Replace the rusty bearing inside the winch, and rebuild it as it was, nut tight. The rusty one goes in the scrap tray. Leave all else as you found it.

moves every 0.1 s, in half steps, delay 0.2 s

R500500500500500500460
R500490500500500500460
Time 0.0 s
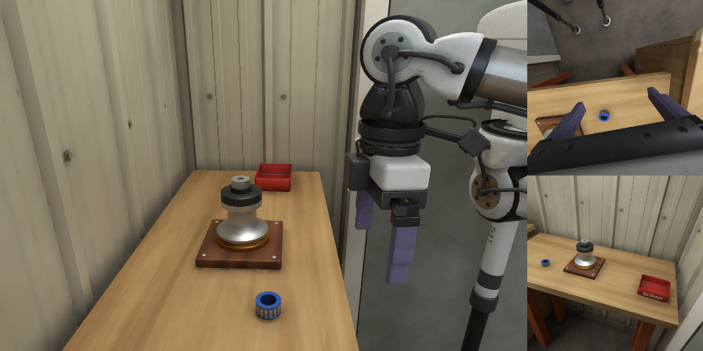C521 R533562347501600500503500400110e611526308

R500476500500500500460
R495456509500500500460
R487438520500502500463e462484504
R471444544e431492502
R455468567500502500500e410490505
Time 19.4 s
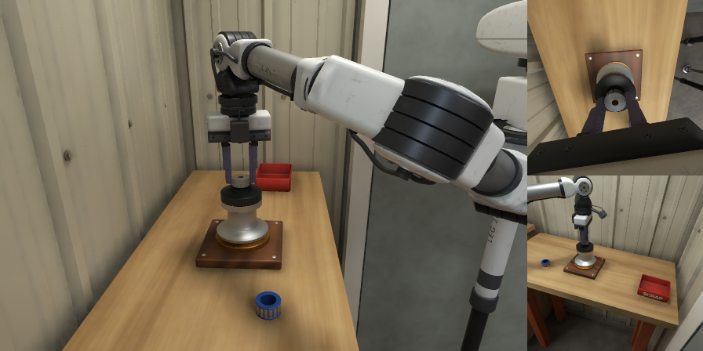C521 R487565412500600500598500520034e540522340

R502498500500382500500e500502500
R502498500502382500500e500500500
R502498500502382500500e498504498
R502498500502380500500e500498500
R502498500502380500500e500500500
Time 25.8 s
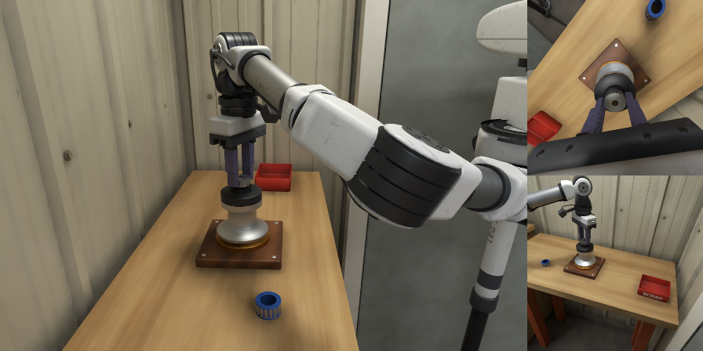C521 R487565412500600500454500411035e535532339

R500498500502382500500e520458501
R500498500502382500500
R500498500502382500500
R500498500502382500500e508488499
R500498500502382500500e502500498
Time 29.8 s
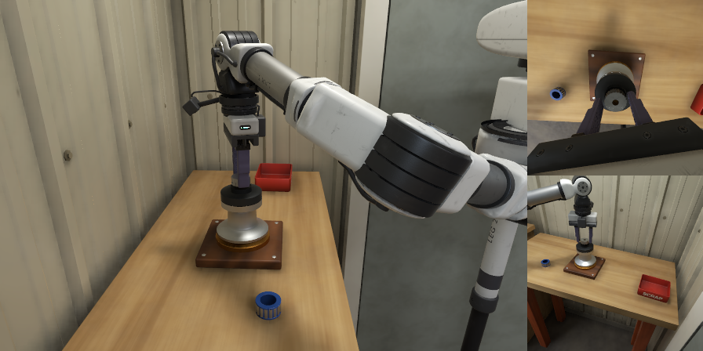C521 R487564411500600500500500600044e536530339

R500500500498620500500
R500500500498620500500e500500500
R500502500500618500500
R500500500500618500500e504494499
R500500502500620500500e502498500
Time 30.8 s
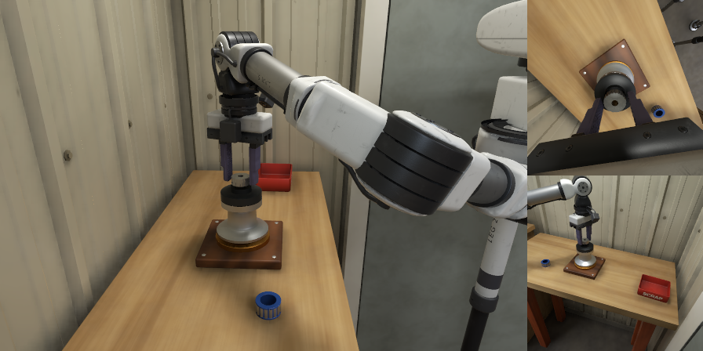C521 R487565412499600500580500440044e536530339

R500500500500590500500e502498500
R500500500498560500500e506484501
R500500500498530500500
R500500500
hold
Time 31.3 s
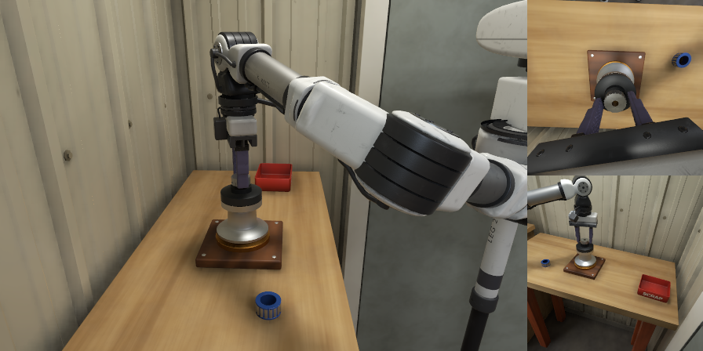C521 R487565412500600500515500401044e536530339

hold
R500500500500496500460
R500500500500492500460
R500500500500478500460
R500500500502460500461
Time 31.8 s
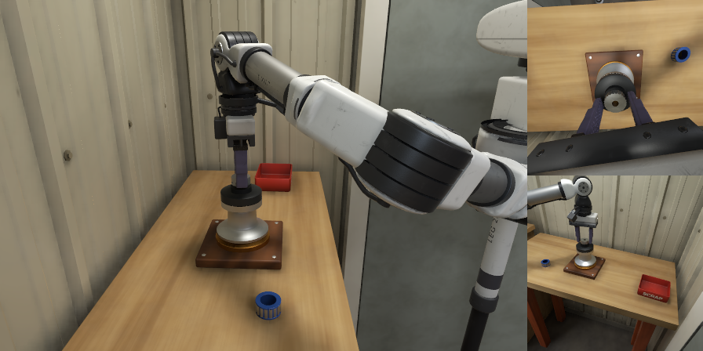C521 R487565412500600500513500401044e536529339

R500498500502428500500
R500498500502398500500
R500498500502382500500
R500498500500380500500e513476502
R500496500500380500500e506490501
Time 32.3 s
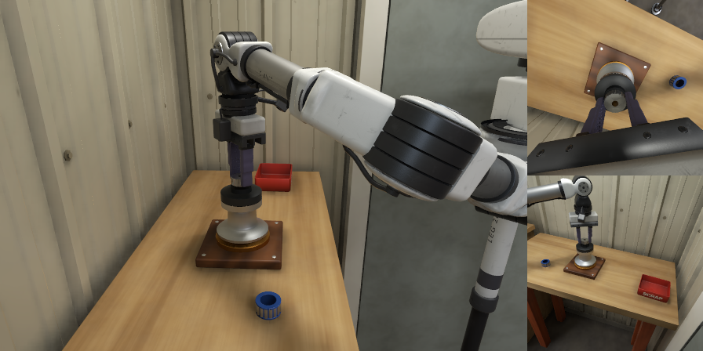C521 R487565412500600500560500420035e538525339

R500496500502380500500e500502498
R500496500502380500500e502496500
R502496500502380500500e500500500
R502494500500378500500e504494501
R502494500502378500500e500498500
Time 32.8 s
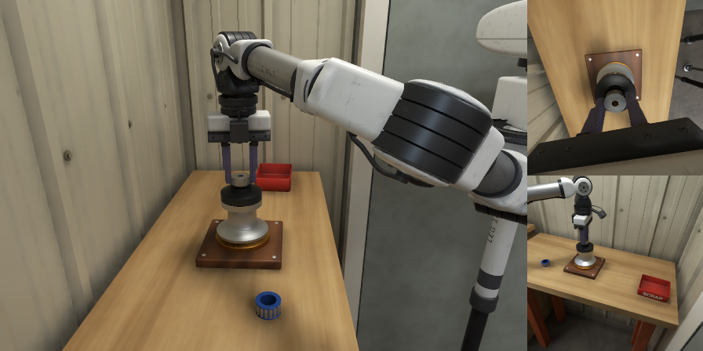C521 R487565412500600500596500528035e540522340

R502494500502380500500e500502498
R502494500502380498500e500500500
R502494500502380498500e500496502
R502492500502380500500e502496500
R502492500502380500500e498504500
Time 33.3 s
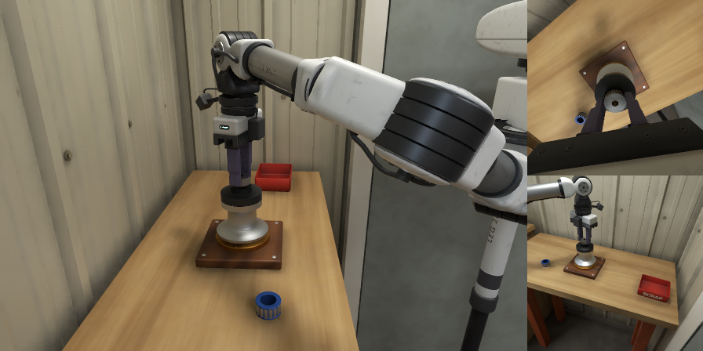C521 R487564411500600500516500599035e540522340

R502492500502380500500e502498500
R502492500502380500500e500498500
R500498500502380500500e500496502
R500500500502380498500e498504500
R500498498502384498500e502494502
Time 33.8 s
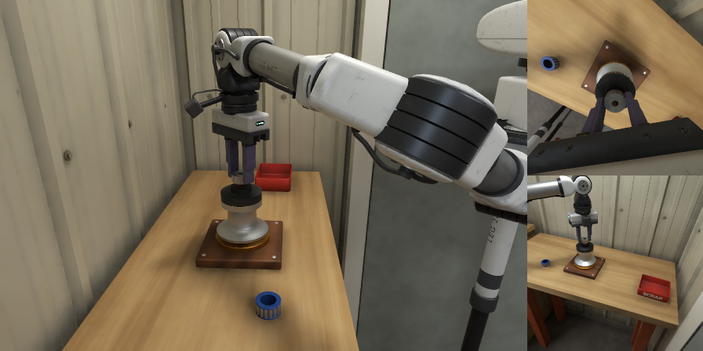C521 R487563411499600500419499559035e540521340

R500498500500410500500
R500498500500440500500
R500500500500470500500
R500500500500490500500
hold
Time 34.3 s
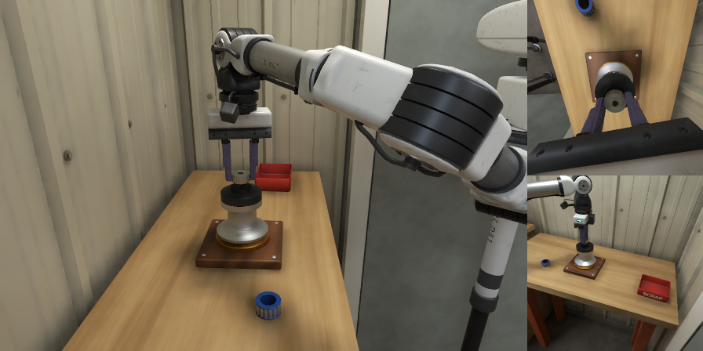C521 R487563411500600500401500485035e541518340

hold
R502484500
R506474499500502500500
R520478497500512500500
R539494491500524500500
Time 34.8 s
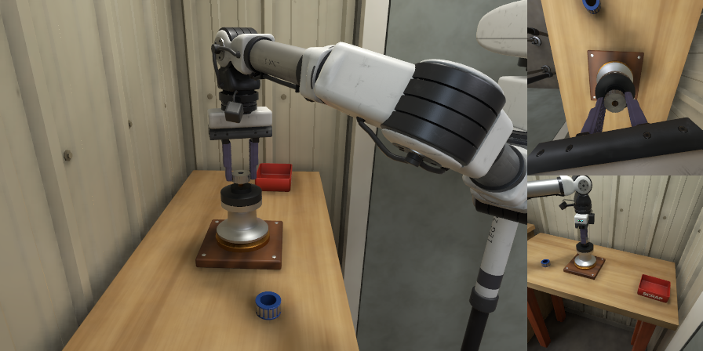C521 R487561411500600500402500481035e542517340

R564514485500538500500e524522459
R584528484500550498500e528534449
R596536480500556498500e531538446
R598540479500558498500e533542446
R588550483500554500500e528548453
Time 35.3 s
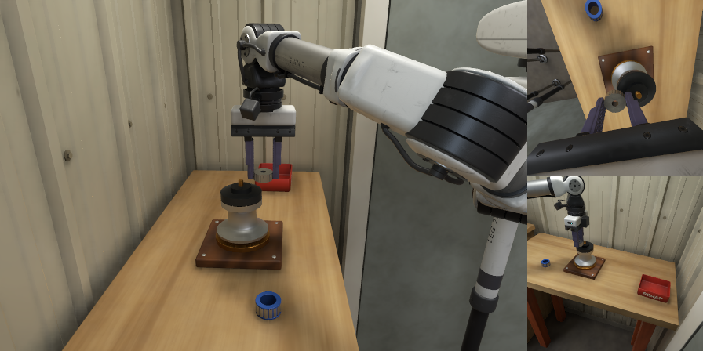C521 R500563409499600500400499507035e547520333

R575564485500546500500e522552460
R551576489500532498500e511552470
R531582493500520498500e505548479
R516582497e500542486
R506580499e497536492
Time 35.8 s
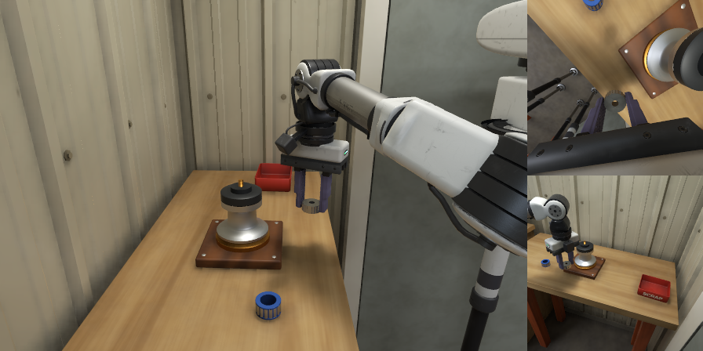C521 R522580404500600500414500550035e554535320

R500572498e497530494
R500560498e497526496
R500538500e496522499
R500520500e496510503
Re500502500
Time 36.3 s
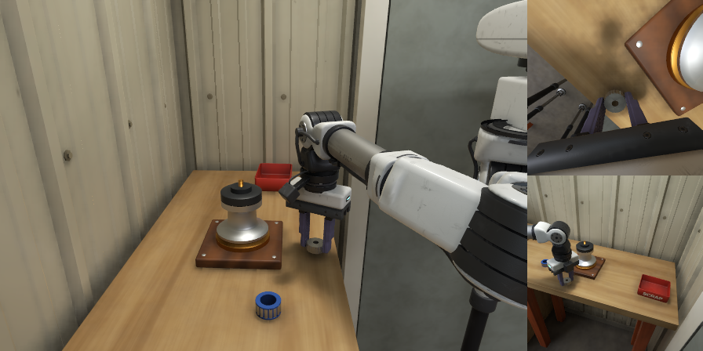C521 R523599404500600501415500552035e553544318

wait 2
R498508500500500500540
R498508500500500500540
R498506500500500500540
R498504500500500500540
R498490500500500500540
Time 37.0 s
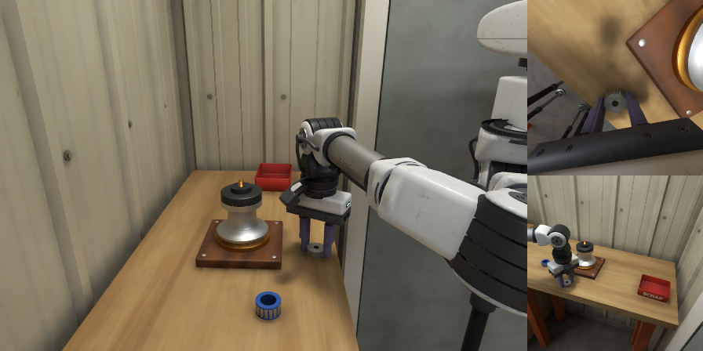C521 R523599404500600500415500552035e553543318

R498464500500502500540
R490436502500512500535
R475414506500526500500
R451412512500550500500e468482528
R430420516500572500500e462476537
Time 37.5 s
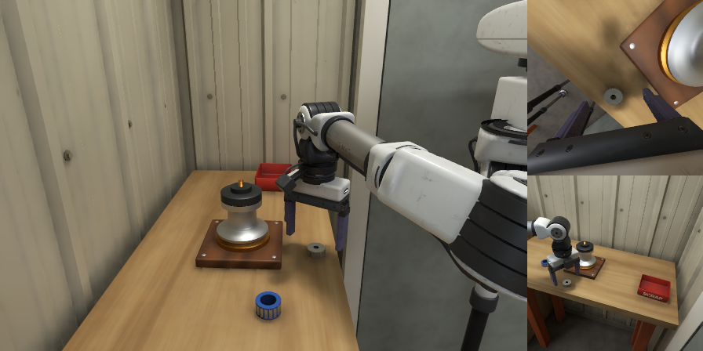C521 R520587404500600500420500560100e552538320

R414436519500588500500e457472546
R406444520498594502500e452480551
R406452520500594502500e458474552
R412462517500588502500e460484549
R431486514500570502500
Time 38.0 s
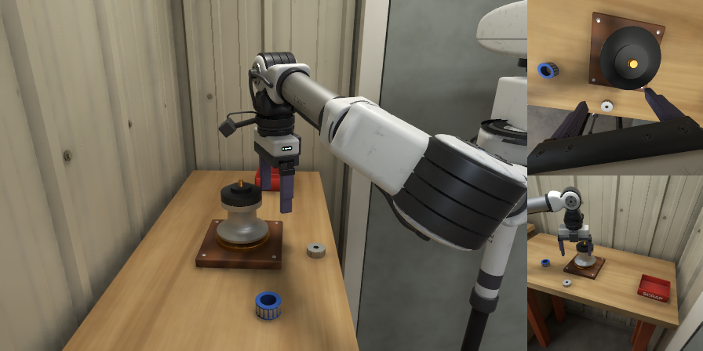C521 R498570409501600500485500599100e541532332

R451516510498550502500
R472542505500526502500e489516506
R488554502500510502500e505498495
R498542500e509494492
R500522500
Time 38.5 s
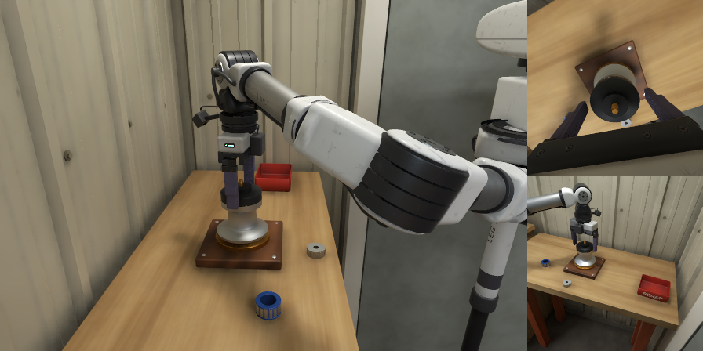C521 R487574412500600500524500597100e535534338

R500510500
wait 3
R500500500500500500460
R500500500500500500460
R500500500500500500460
hold
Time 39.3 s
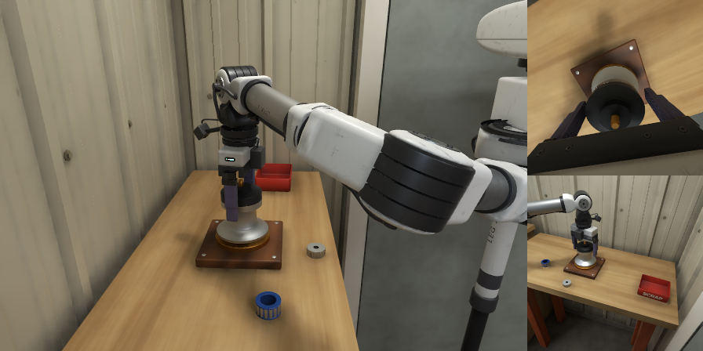C521 R487578412500600500525500597100e536534337

R500500498500500500460
R500500498500500500460
R500500500500498500490
R500500500500498500490
R500494500500500500490
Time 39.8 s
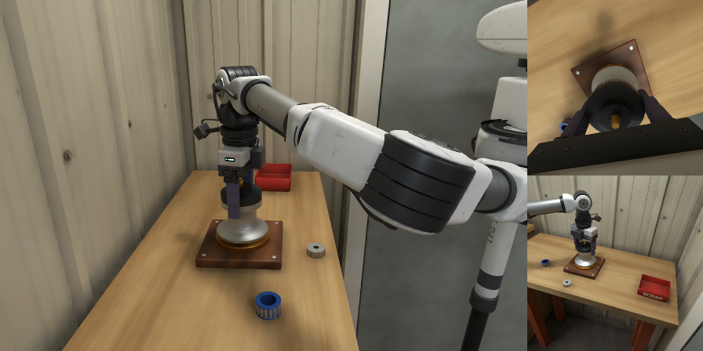C521 R487578412500600500524500597079e536534337

R500486500
R502466500
R502440500
R502414502
R500398502
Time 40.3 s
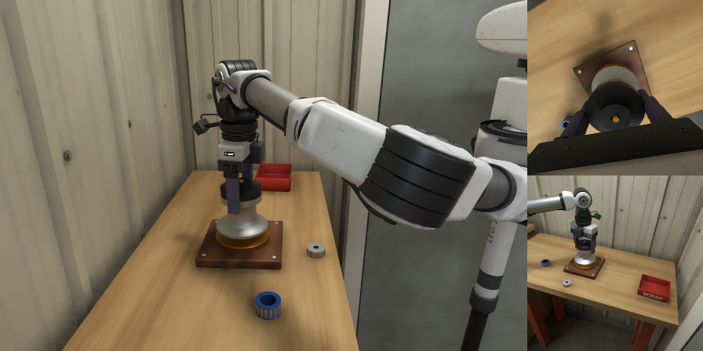C521 R487574411500600500524500597079e536533337

R502394502
R505396503
R510412510
R518436519
R526468532
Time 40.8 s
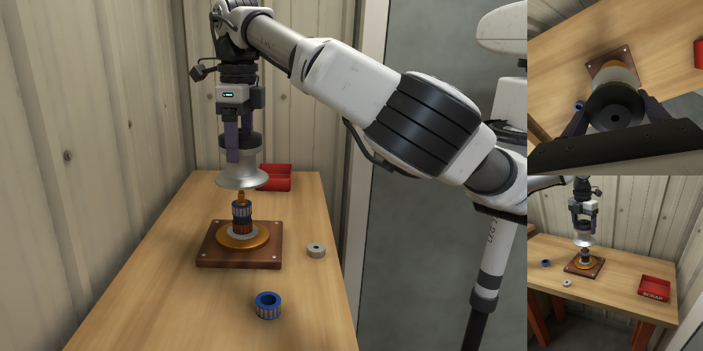C521 R487549412500600500524500597079e538521343

R534500545
R542528556
R549548563
R552556566
R552558566
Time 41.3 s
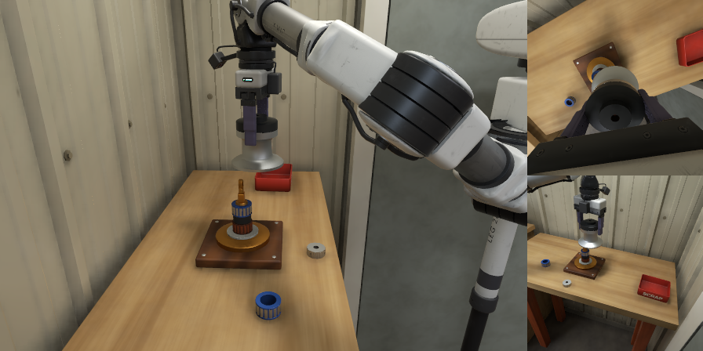C521 R497549425499600500524500597079e537517348

R552558566
R552558564e463532531
R550558565e453548536
R547560563e460538541
R542564554e474522535
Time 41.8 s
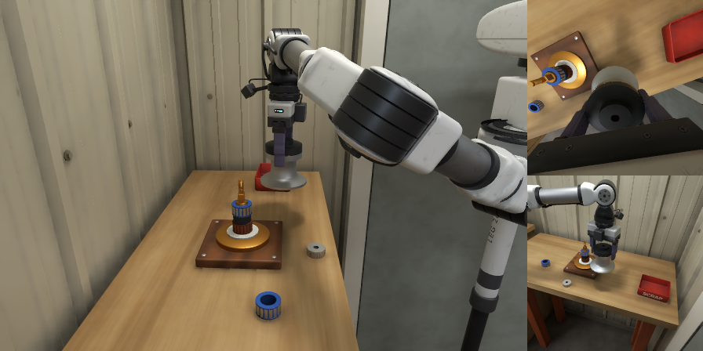C521 R511566442499600500524500597079e529523355

R531570537
R518566521
R508556509
R503538504
R500520500
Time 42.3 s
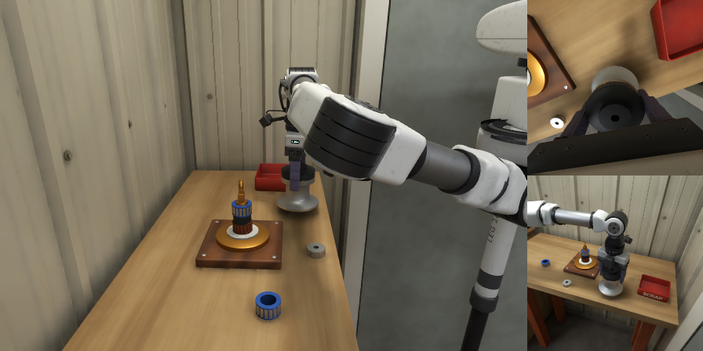C521 R519585452500600500525500597079e524530361

R500506498
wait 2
R500504500500500500515
R500502500
hold
R500500500
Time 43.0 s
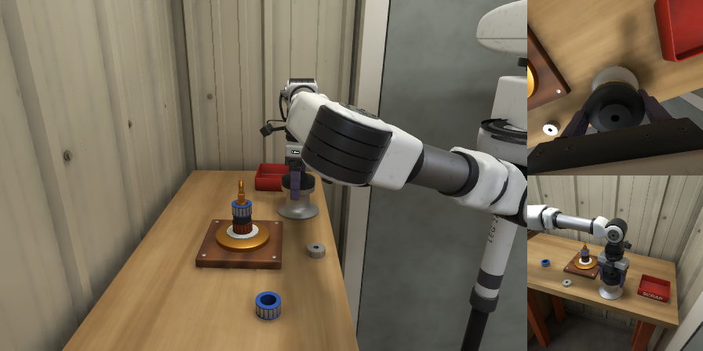C521 R519588452499600500525500597079e523531361

R500498500
R500494500
R500484500
R500470500
R500444498
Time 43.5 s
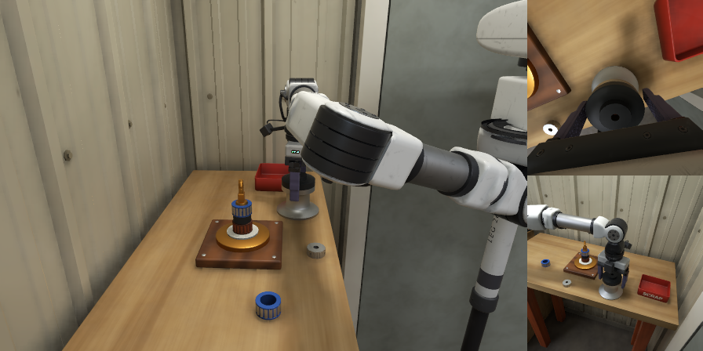C521 R519587452500600500525500597094e523530361

R497422496500504500500
R489414484501514504500
R479422469504528511500
R461446448507546517500
R446470432512560522500
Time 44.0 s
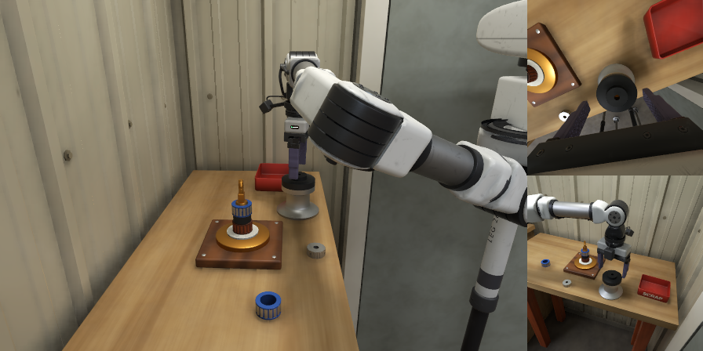C521 R517569449497600501531500595094e527523358

R438490421516570524500e524578405
R438500419518572523500
R436504420522574521500
R436504420525574518500
R440506421525570514500
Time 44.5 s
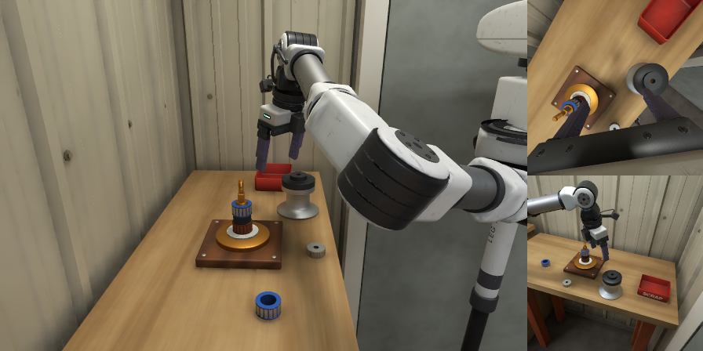C521 R504564433484597519575499567094e533538339

R445512428524564510500
R458530446519550507500
R472548466513532504500
R487556484504516501500
R497552494
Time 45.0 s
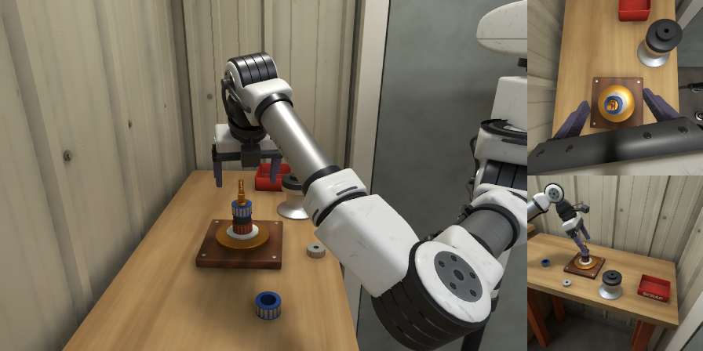C521 R488567414494588548599500513094e540564327

R500536500
R500518500
hold
R500502500
hold
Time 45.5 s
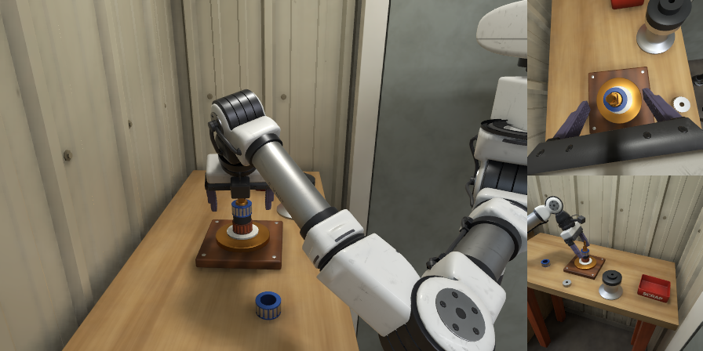C521 R487578412497587550600500506094e542573326

hold
R500500500500500500460
R500500500500500500460
R500500500500500500460
R500500500500500500460
R500500500500500500460
R500500500500500500460
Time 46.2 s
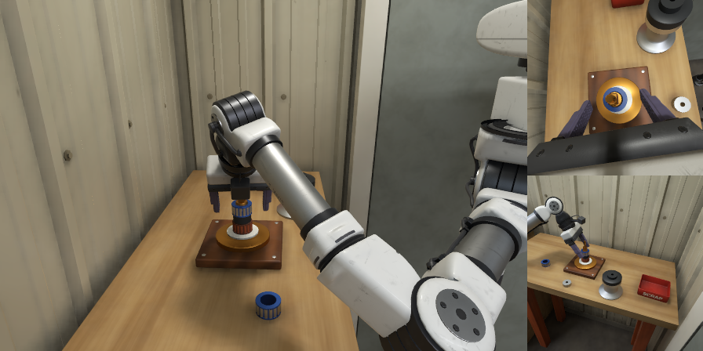C521 R487578412497587550600500506070e542573326

R500500500500500500460
R500500500500500500460
R500496500
R500484500
R500466500
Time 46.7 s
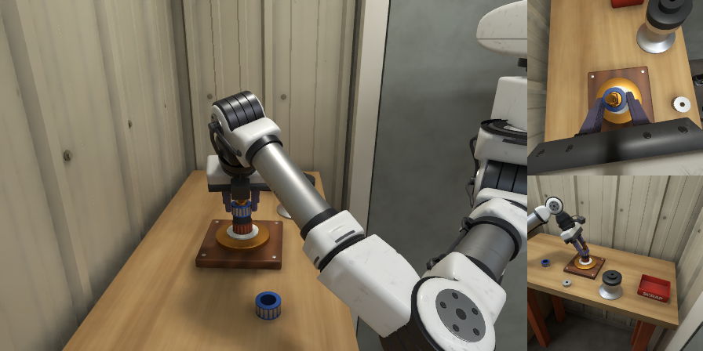C521 R487578412497587550600500506039e542573326

R500438502
R500412502
R502400498
R501408492e493432507
R496444478e511446492
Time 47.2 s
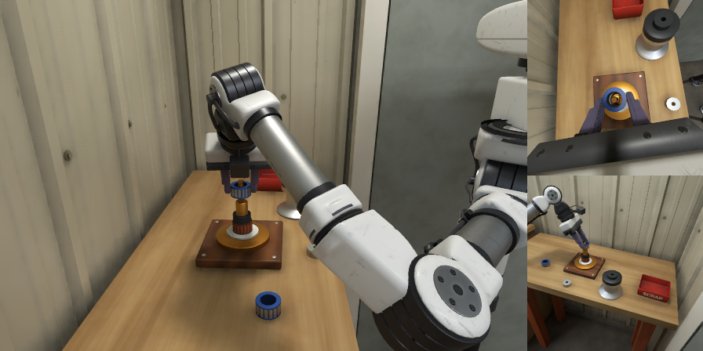C521 R487563412497587550600500506039e539560328

R492486463e523478480
R487532447
R484568440
R485586438
R485590438
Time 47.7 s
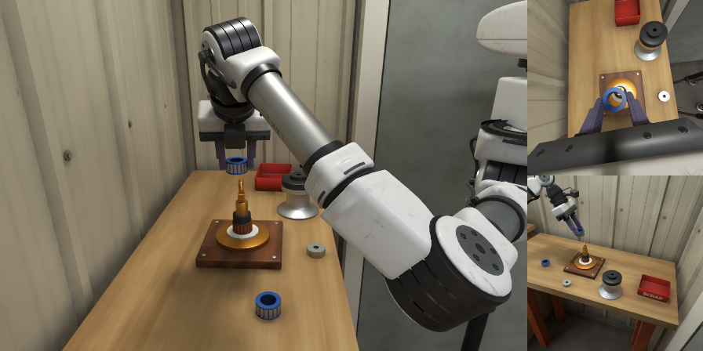C521 R485556404497587550600500506039e542555325

R485590438
R485590436
R485588438
R486584442
R491574459
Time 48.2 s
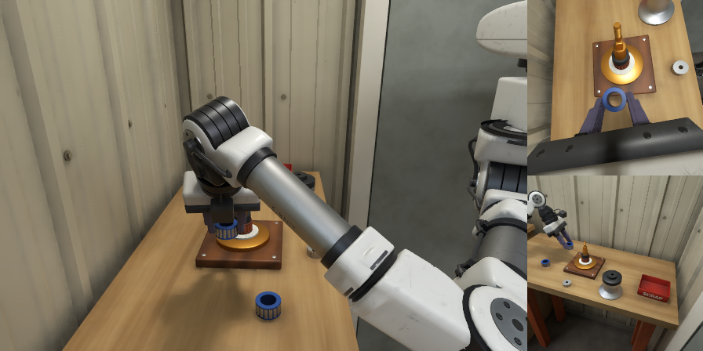C521 R481582386497586550600500506039e553574317

R496558478
R499536492
R500520498
R500508500
hold
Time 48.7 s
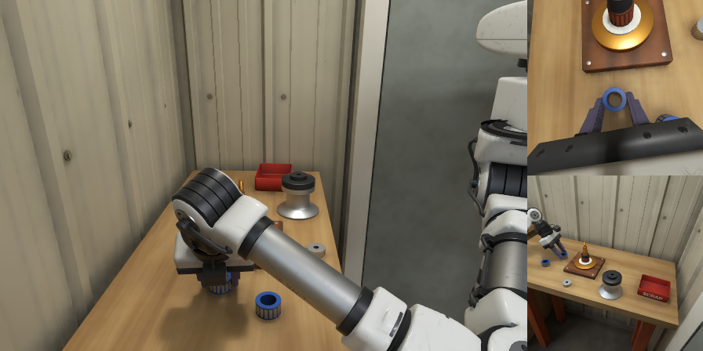C521 R479597379497586550600500506039e557582316

hold
R500506500498500500513
R500504500
hold
R500500500
R500484500
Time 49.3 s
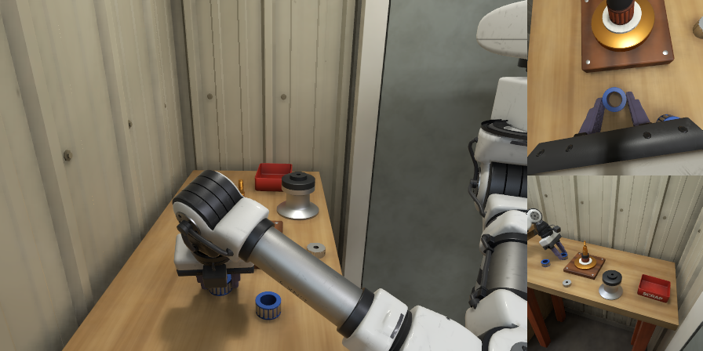C521 R479598379497587550600500506047e557582316

R500468502
R501442504
R502422512
R507412531
R513418551
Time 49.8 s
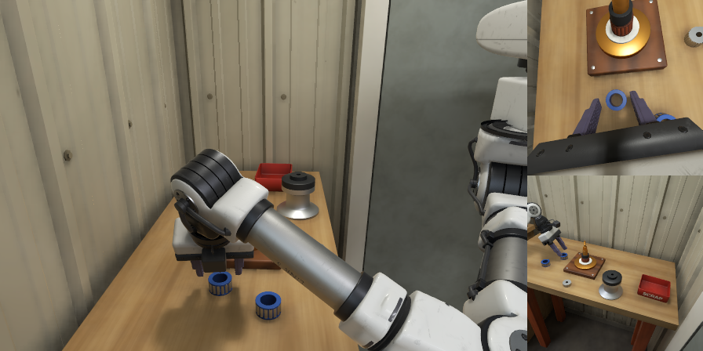C521 R479586380497587550600500506052e555575316

R516434572
R519452586502500500500
R522462594
R522470592
R517484578e466490528
